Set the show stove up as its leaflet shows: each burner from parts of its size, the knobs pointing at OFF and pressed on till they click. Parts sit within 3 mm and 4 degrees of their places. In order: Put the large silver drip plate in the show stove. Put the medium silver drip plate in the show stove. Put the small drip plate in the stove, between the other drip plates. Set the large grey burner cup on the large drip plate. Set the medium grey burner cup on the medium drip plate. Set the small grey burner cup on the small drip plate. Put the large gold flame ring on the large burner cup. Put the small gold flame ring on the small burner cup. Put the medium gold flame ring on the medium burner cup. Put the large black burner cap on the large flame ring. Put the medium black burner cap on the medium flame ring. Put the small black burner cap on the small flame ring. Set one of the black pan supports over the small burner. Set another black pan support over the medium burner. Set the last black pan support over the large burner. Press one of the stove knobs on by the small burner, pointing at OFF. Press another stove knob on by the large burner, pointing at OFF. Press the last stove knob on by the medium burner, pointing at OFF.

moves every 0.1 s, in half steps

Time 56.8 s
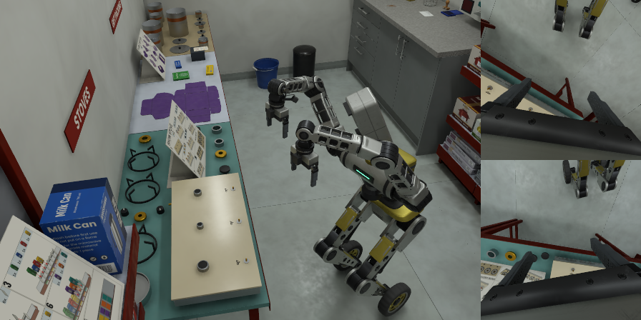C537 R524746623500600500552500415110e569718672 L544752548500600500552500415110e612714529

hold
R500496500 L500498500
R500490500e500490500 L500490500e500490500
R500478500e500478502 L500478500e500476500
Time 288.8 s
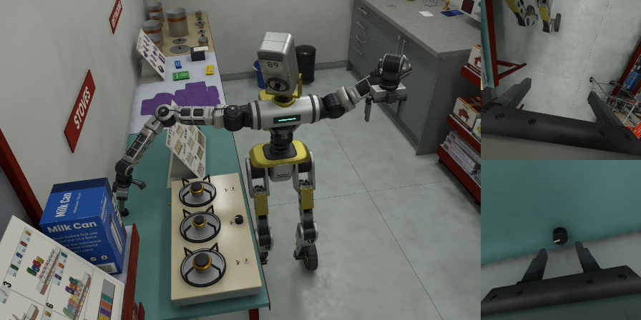C537 R344805576473596497513500401055e402719625 L617699565500600500599500513110e646677623

R501528497
R499538498
R501542497
R502536499
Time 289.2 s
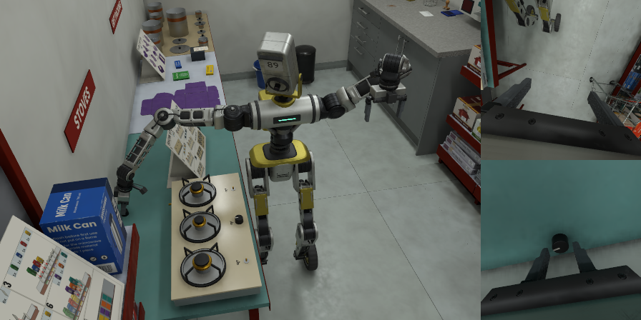C537 R344813575473596497513500401046e402721620 L617699565500600500599500513110e646677623

R500526500
R500514500
hold
hold
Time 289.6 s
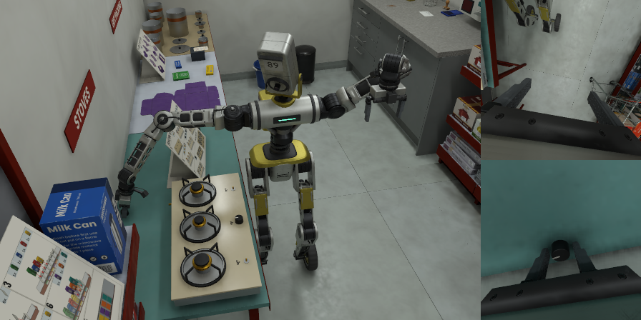C537 R344817575473596497513500401046e402722618 L617699565500600500599500513110e646677623

R500500500500500500460
R498500501500500500460
R500500500500500500490
R500500500498500501490
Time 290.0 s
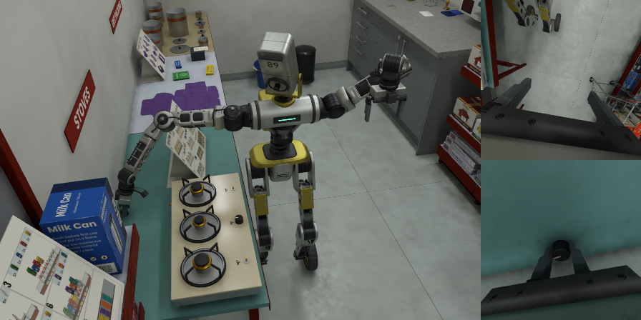C537 R344817575473596497513500401033e402722618 L617699565500600500599500513110e646677623

R500500500500500500490
hold
R500500500500500500500
hold
hold
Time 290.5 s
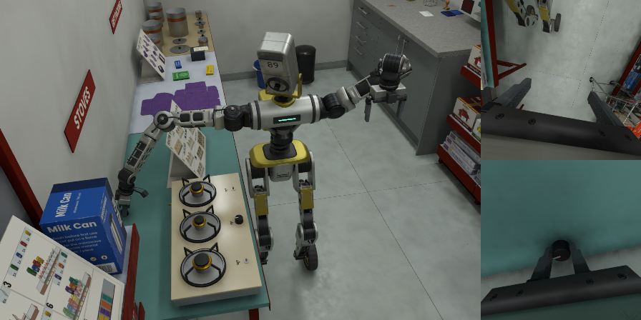C537 R344817575473596497513500401033e402722618 L617699565500600500599500513110e646677623

hold
hold
R501478497e500500522
R506454493
R523438477
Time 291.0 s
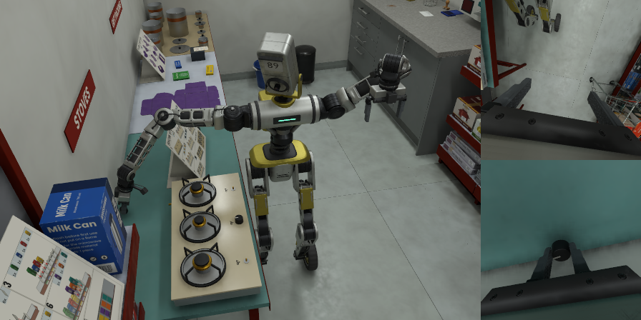C537 R345810574473596496512500401033e402721622 L617699565500600500599500513110e645677622

R541432457
R554436443500494500500
R565448438500488500500
R574460437500482500500
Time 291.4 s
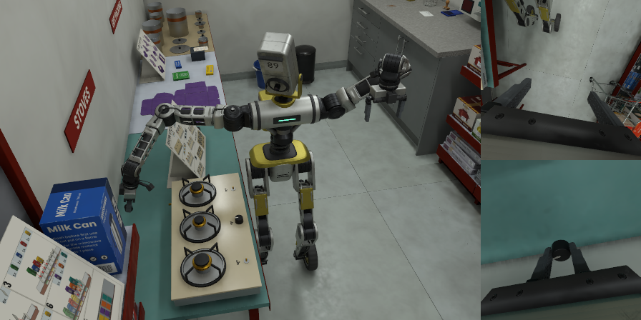C537 R358797562472596495519500402033e402718626 L617699565500600500599500513110e645677622

R577468436500480500500
R582472436500476500500
R584474437502474499500
R584474442501472497500
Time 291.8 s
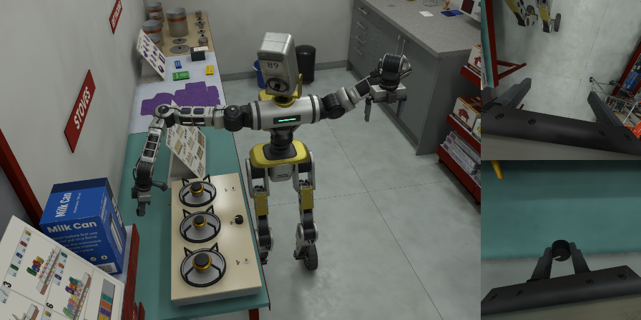C537 R376791548474596490536500407033e402718623 L617699565500600500599500513110e645677622

R585472443499470498500
R586470445500468500500
R588468446500468500500
R589468448500466500500
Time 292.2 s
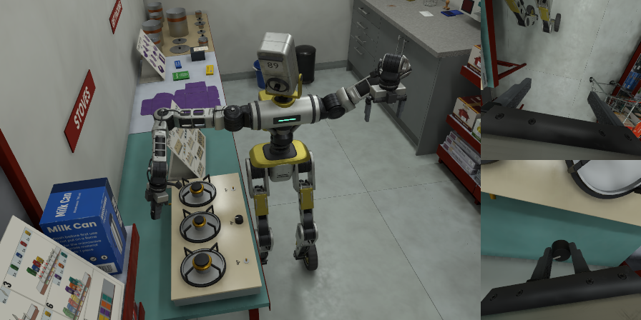C537 R395784536477596484558500418033e402719617 L617699565500600500599500513110e645677623

R589468448500464500500
R589470448499464498500
R590472450499464498500
R590476452500464500500
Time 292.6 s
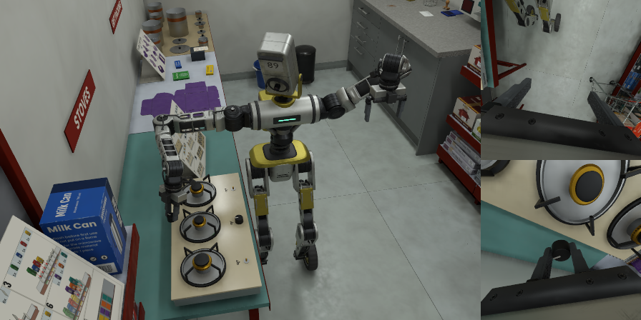C537 R415777525483596478578500437033e402721607 L617699565500600500599500513110e645677623

R592478451500464500500
R593482449500466500500
R593484449500466500500e520504429
R593488449500468500500e524500427
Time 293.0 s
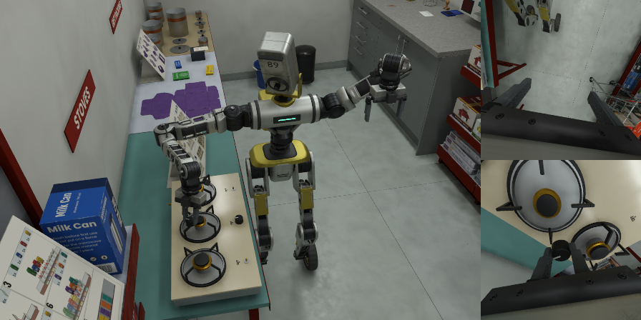C537 R435773514489596475592500460033e406724593 L617699565500600500599500513110e646677623

R593490449500470500500e529500428
R594492450500472500500
R594494450500472500500
R593500449499476498500
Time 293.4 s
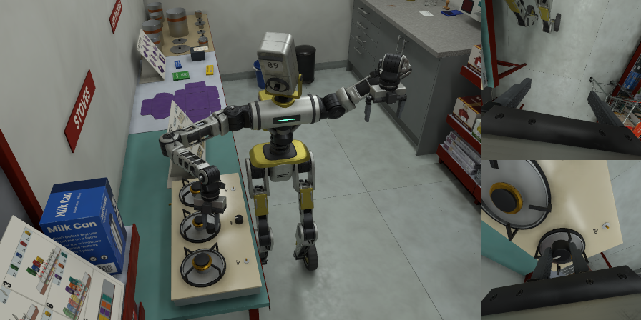C537 R454772504493596473598501478033e414724576 L617699565500600500599500513110e645677623

R593506449499478498500
R592514449500480500500
R589524453498482501500
R581538456497486499500
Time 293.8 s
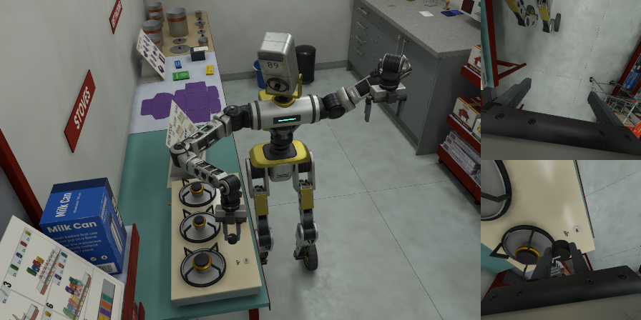C537 R476776492498596472600500495033e427726561 L617699565500600500599500513110e645677623

R569550463499492498500
R548550474
R526540485e523510486
R510524494
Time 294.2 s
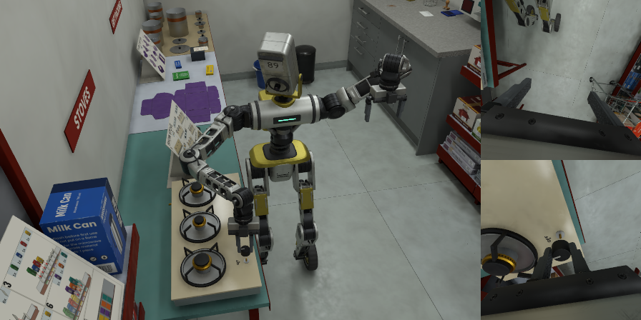C537 R485786487499596473600500497033e436730555 L617699565500600500599500513110e645677623

R504510498
hold
hold
hold
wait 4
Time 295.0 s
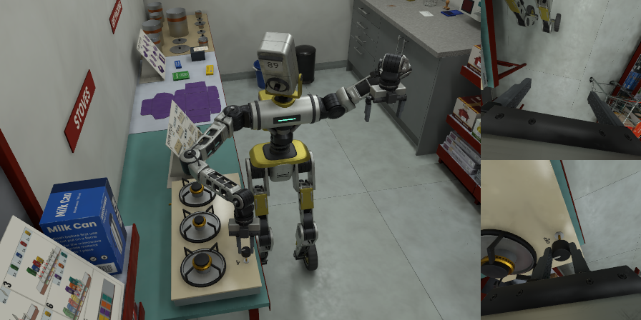C537 R486786487499596472600500497033e437731555 L617699565500600500599500513110e645677623

R499512498
R499524498
R498530501
R498528501
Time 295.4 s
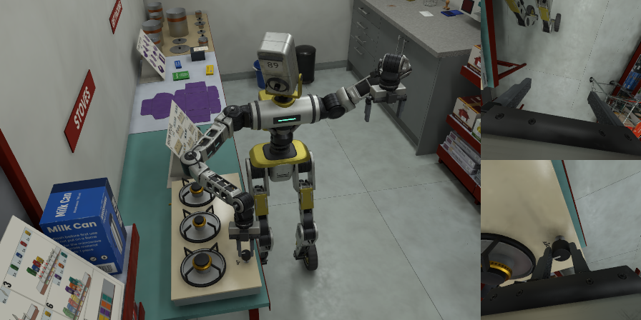C537 R485791487499596472600500497033e437732555 L617699565500600500599500513110e645677623

R500524500
R500520500
R500516500
R500512500
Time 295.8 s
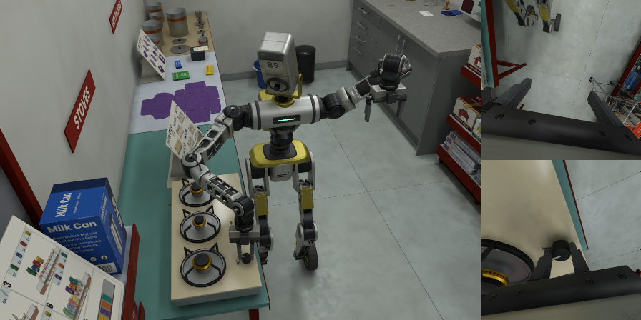C537 R485795486499596472600500497033e437735555 L617699565500600500599500513110e645677623

R500506500
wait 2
R500506500
R500512500
R500520500
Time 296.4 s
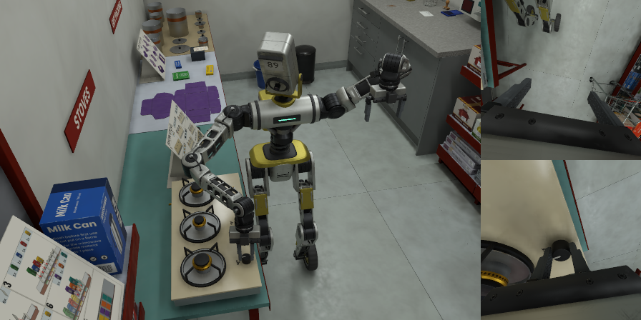C537 R485796486499596472600500497033e437735555 L617699565500600500599500513110e645677623

R500524500
R498526501
R498524501503500501500
R498518501
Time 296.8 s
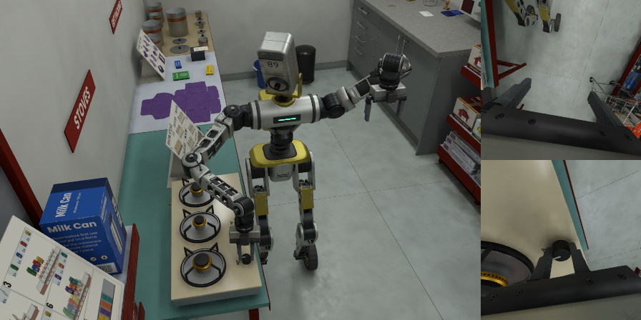C537 R485796486499596471600500497033e437735555 L617699566500600500599500513110e646677623

R498512501
R500506500
R500502500
hold
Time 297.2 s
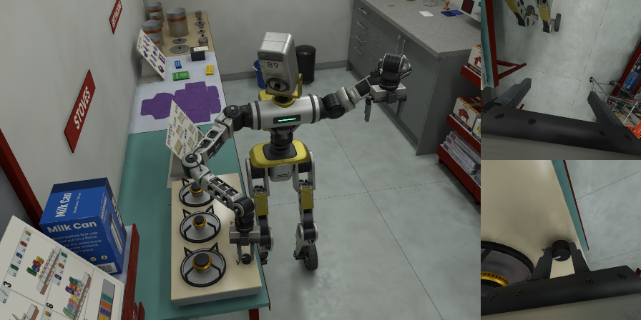C537 R485796486499596472600500497033e438735555 L617699565500600500599500513110e645677623

hold
R500502500500500500519
hold
hold
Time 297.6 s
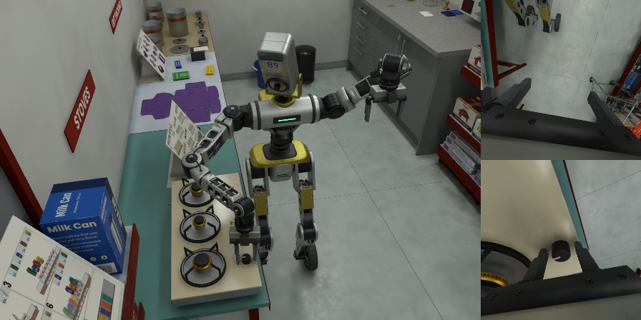C537 R485797486499596472600500496052e438735555 L617699565500600500599500513110e645677623

hold
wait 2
R500478500
R498456505
R491438521503498501500
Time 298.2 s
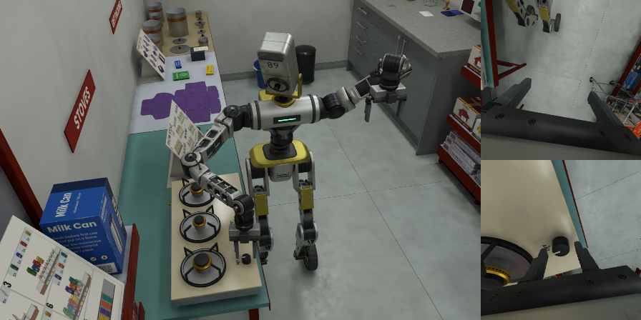C537 R485792487499596472600500497052e437734555 L617699565500600500599500513110e645677623

R484432539503494501500e465466519
R474436558504488500500e452466531
R468448574506484500500e444472543
R465460584509482501500
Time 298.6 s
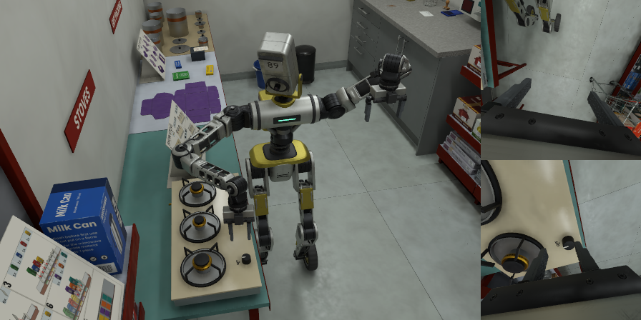C537 R481780497500597474600500503052e427727562 L617699565500600500599500513110e645677623

R465470588511480500500
R465474588511478500500
R462478591510476502500
R462480591510478502500
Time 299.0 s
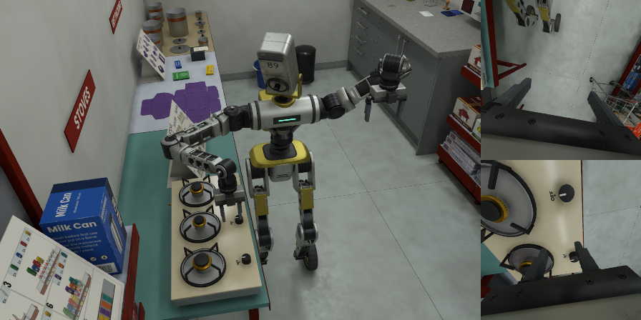C537 R472772518504598481598500521052e415724574 L617699565500600500599500513110e645677622

R462482591510480502500
R463482589508482503500
R465484584507488501500
R473488565504494500500
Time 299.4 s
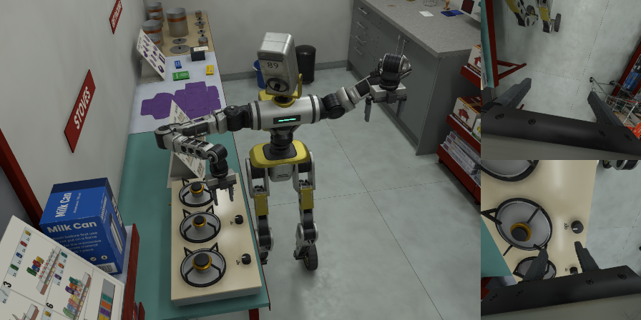C537 R464768537504599487594500533052e407723590 L617699565500600500599500513110e645677622

R480492547
R488496524
hold
R500502500
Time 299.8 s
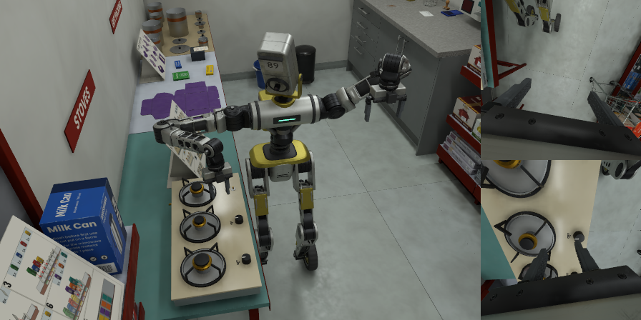C537 R462767544504599488594500534052e405722597 L617699565500600500599500513110e645677623

hold
hold
hold
B499500497
B496500490
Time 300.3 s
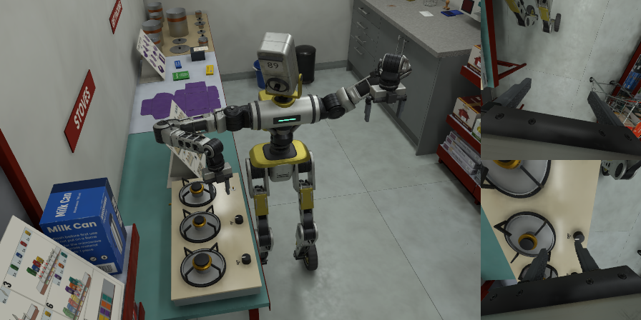C537 R461767544504599488594500534052e405722597 L617699565500600500599500513110e645677622

B492500480
B488500469
L498500501 B484501459
R499500503 B481501450
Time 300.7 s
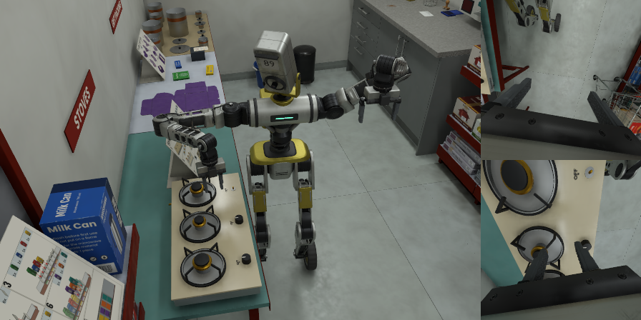C537 R453767555503599488597500525052e401722613 L610699562500600500600500504110e643677617

B479501442
L498498501 B476501435
R498500501 B474502430
L500500500 B472502426
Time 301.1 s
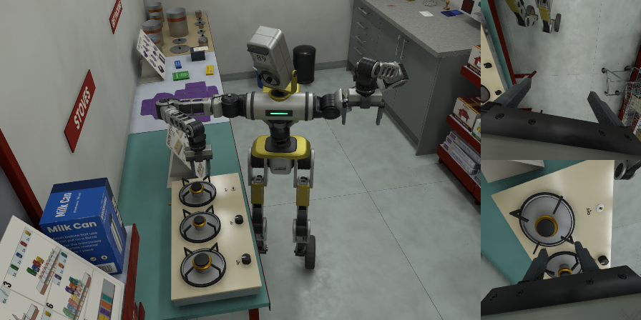C537 R438767582501599487600500506052e398722649 L593699558500600500599500485110e637677606

B471502423
B471502422
B471502422
L500500500 B472502424
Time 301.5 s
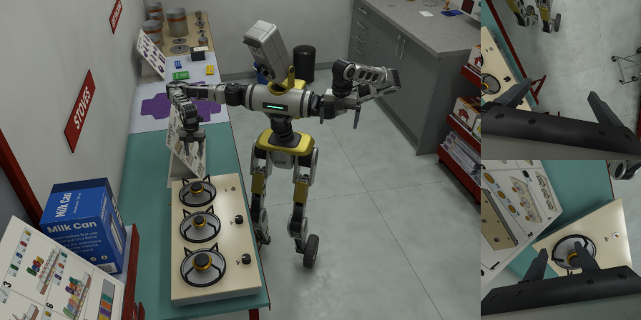C537 R428767614498599487599500485052e405722693 L575699558500600500593500464110e626677594

B473502427
B475502432
B477502438
B480501445
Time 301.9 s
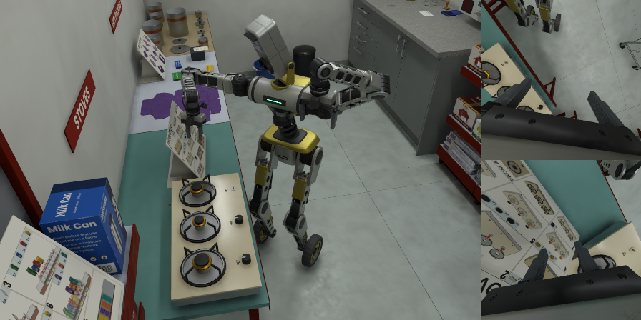C537 R426767651495599488592500462052e419722729 L555699562500600500582500443110e615677586

B483501454
R499500497 B487500463
L503500499 B490500473
B494500484
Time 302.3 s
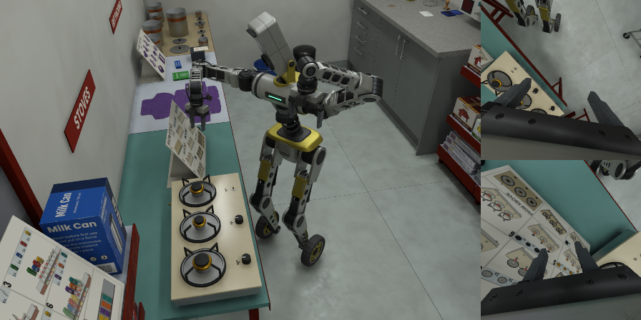C537 R428767670494599489587500451052e430722747 L546699566500600500575500434110e608677583

R501500498 L503500499
hold
hold
hold
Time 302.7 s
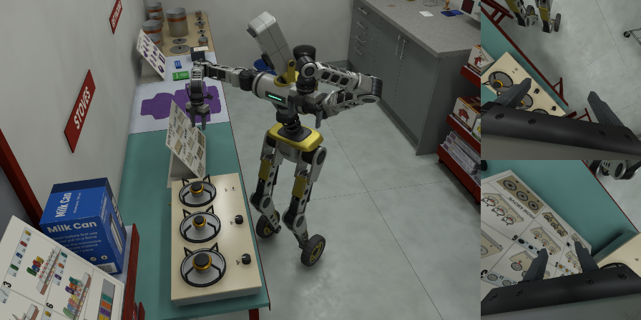C537 R428767671494599489587500450052e431722748 L545699566500600500574500433110e607677582

hold
hold
R499500504
R491504522
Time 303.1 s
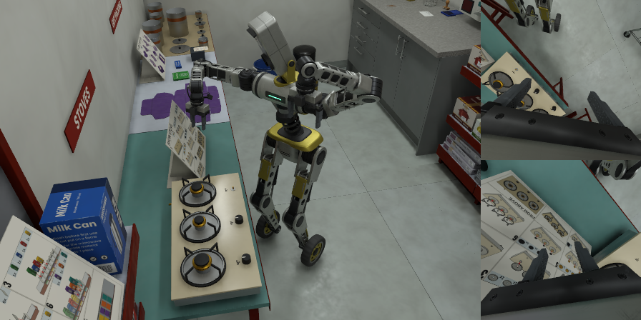C537 R428767671494599489587500450052e431722749 L545699566500600500574500433110e607677582

R479506544
R475510570501496498500
R475514591503492499500
R481516603504490499500
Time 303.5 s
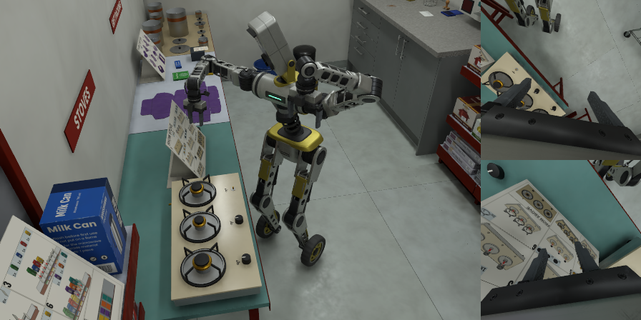C537 R423769685495599490588500453052e442720761 L545699566500600500574500433110e607677582

R489516606504488499500
R499518605505488497500e586494558
R505520607505486497500
R506524605507484498500
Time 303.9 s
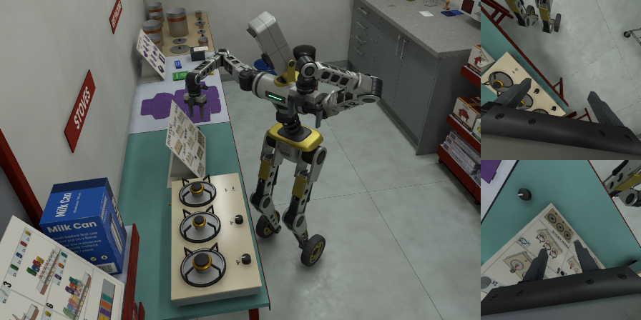C537 R422773709497600492592500462052e461718775 L545699566500600500574500433110e607677582

R506528605507484498500
R502534602507486498500
R498544596507486498500e558498517
R483560583507486498500
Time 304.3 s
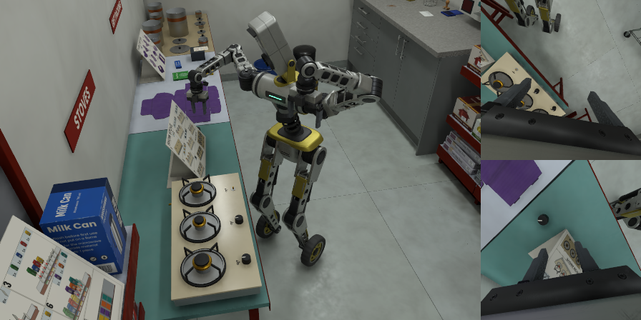C537 R423781731499600497596500472052e477716780 L545699566500600500574500433110e607677582

R470572566504488499500
R464582545504490499500
R464586526504492499500e459518491
R475572513e461518489
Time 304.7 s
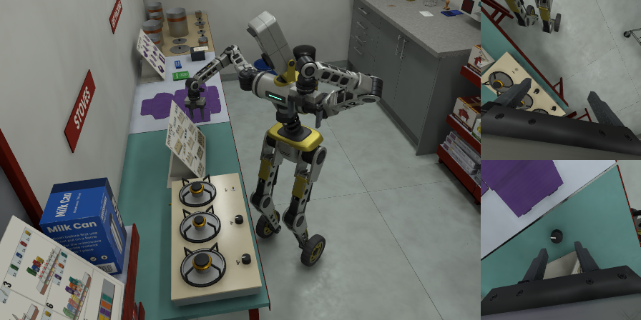C537 R417796742500600499598499479052e472718779 L545699566500600500574500433110e607677582

R487548502
R496526501
R498512499
hold
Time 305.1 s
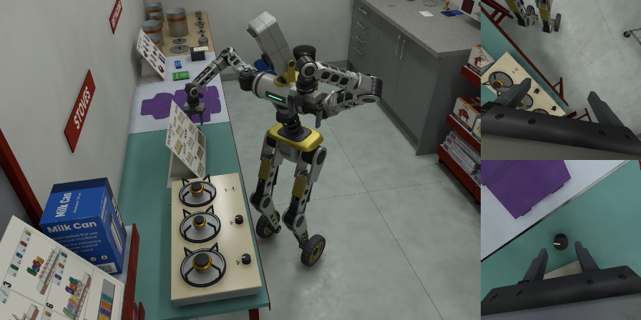C537 R414806743500600500598500480052e468719778 L545699566500600500574500433110e607677582

hold
R500500500
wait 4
R499500497
hold
hold
hold
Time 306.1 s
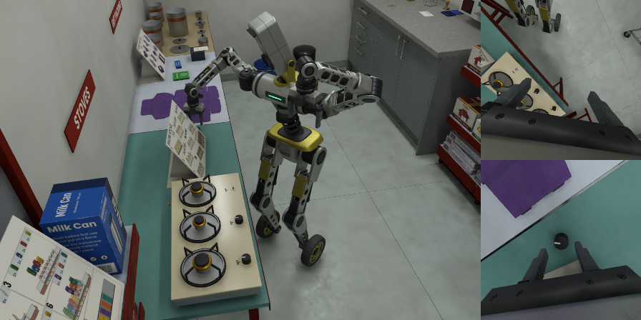C537 R414806742500600500598500480052e468719777 L545699566500600500574500433110e607677582

R500514500
R501528498
R501538498
R501542498
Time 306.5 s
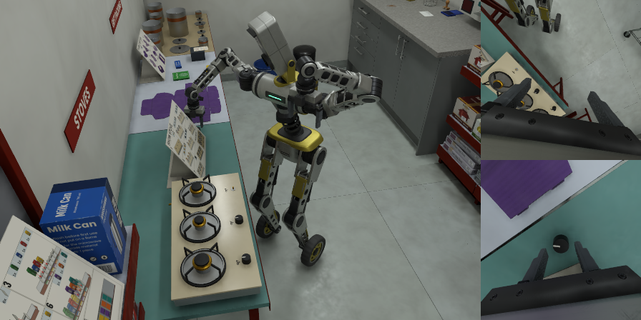C537 R414811742500600500598500480052e465720776 L545699566500600500574500433110e607677582

R500536500
R500526500
R500514500
hold
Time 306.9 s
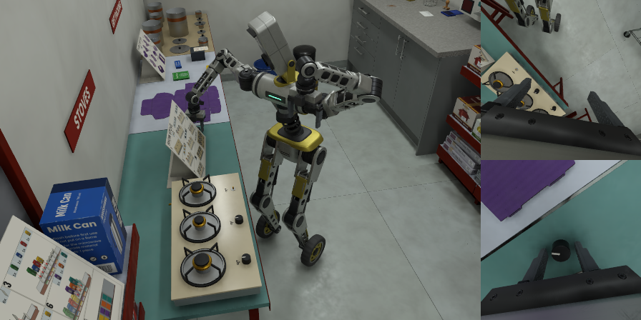C537 R414817742500600500598500480052e462721775 L545699566500600500574500433110e607677582

hold
hold
R500500500500500500460
R500500500500500500460
R500500500500500500460
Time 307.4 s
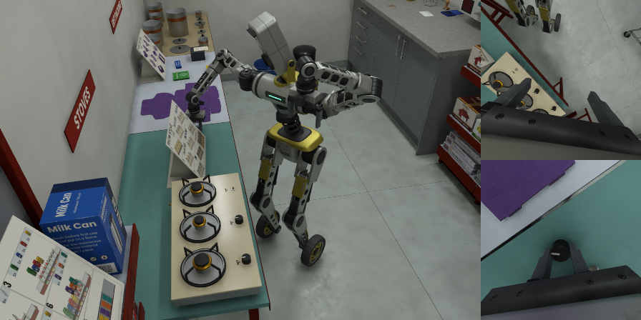C537 R414817742500600500598500480033e462721775 L545699566500600500574500433110e607677582

R500500500500500500490
R500498500500500500490
R500498500500500500490
R500500500
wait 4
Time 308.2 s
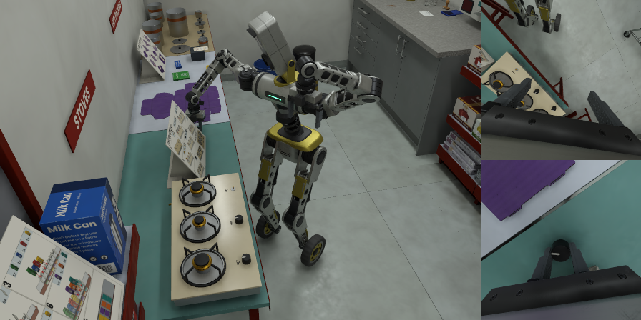C537 R414817742500600500598500480032e462721775 L545699566500600500574500433110e607677582

R502476501e518502508
R508452501
R528432503
R546420500500500500500
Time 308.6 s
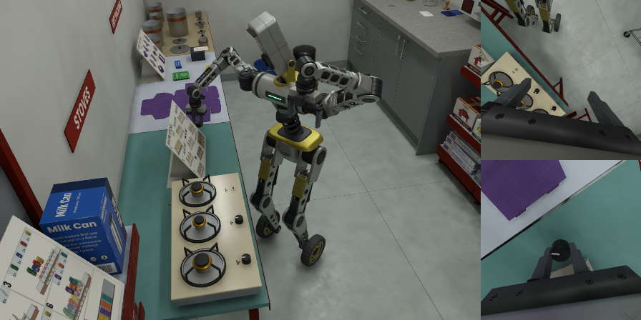C537 R418806742500600500598500480032e469719778 L545699566500600500574500433110e607677582

R550412489500498500500e568478518
R543412472500496500500e547484509
R526420445500494500500e512492502
R512434424499490497500
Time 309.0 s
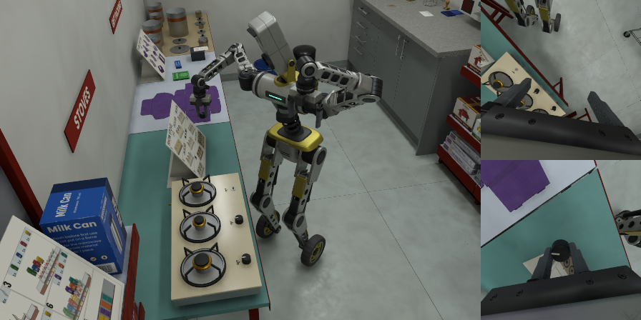C537 R426787734499600500599501484032e479715780 L546699566500600500574500433110e607677582

R497452406499488497500
R489468398501488498500
R491480394500486500500
R495486393500486500500
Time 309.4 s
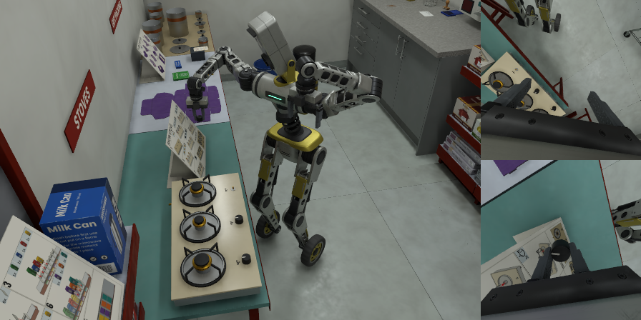C537 R424781712500600501600500494032e462716775 L545699566500600500574500433110e607677582

R501488393498486499500
R506490392498484499500
R511494394500484500500
R518496394500484500500
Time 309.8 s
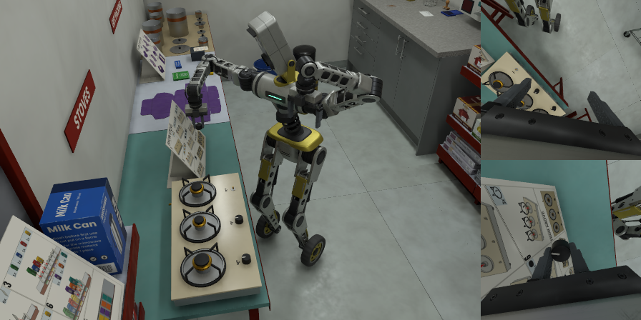C537 R426779688500600501600500506032e441720761 L545699566500600500574500433110e607677582

R525496397498482499500
R529496398497482501500
R535496400499484502500e440514400
R541496400500484500500e449508393
